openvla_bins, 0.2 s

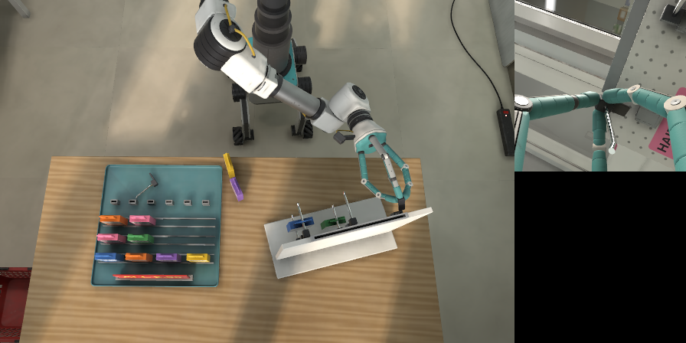R 311 53 844, 25 81 -53, 25 47 84, 8, tips 0 -7 197, 9 4 198, -12 6 199. Base. Camera 1139, 0 -30 -95

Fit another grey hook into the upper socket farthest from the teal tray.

128 129 128 128 128 128 0 128 127 128 128 128 128 128 129 128 128 128 128
